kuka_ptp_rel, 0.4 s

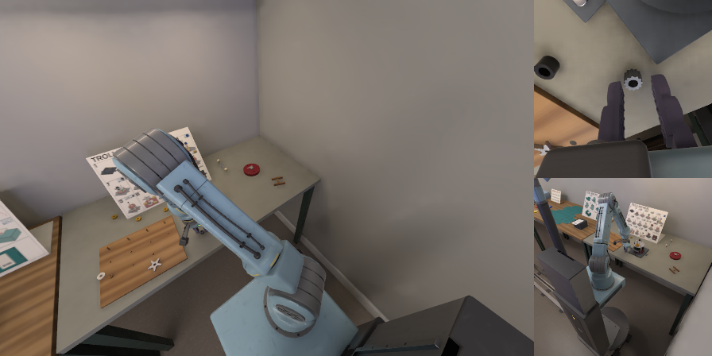R joints -30 43 -17 118 23 27 10, 486 130 826, -1 0 -100, -46 -89 0, 25. Torso joints 521. Base. Camera 5 135 1512, 57 -44 -70, -61 -79 0

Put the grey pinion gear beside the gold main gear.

PTP_REL {A1 0.70, A2 1.10, A3 0.86, A4 -0.10, A5 0.87, A6 -1.33, A7 -0.20}
